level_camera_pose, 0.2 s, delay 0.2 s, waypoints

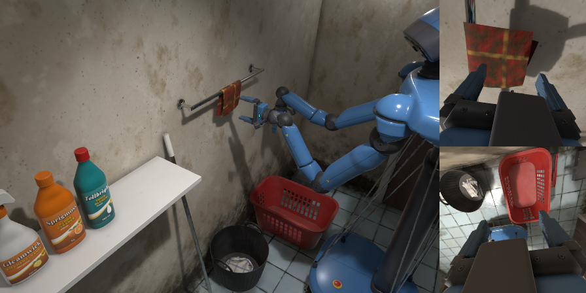R 352 908 1614, 0 100 0, 59 0 81, 94. L 108 645 1341, -80 0 59, 0 100 0, 94. Camera 1776, 0 54 84, 100 0 0
R588727654500600500559500581094 L527661585420500559500600500094

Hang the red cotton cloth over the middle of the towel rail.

L539663577420500559500600500094
